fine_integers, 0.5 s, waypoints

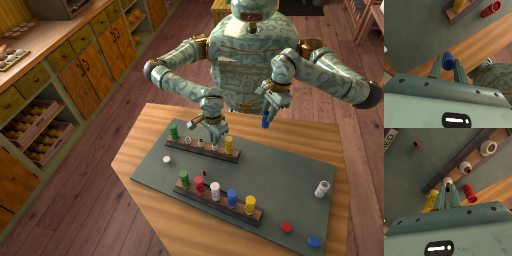R 531 -73 91, -1 0 -100, -56 -83 0, 10. L 446 109 177, 11 -14 -98, -79 -61 0, 27. Base. Camera 1092 89 808, -62 -27 -74, -29 95 -11
53115,-7287,9083,-30024,9218,97,1022,44616,10853,17707,27368,-13522,2427,2689,0,0,0

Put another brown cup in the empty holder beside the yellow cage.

53096,-7398,7713,-30023,9219,94,751,44621,10857,17708,27377,-13518,2429,2565,-4,-13,-2
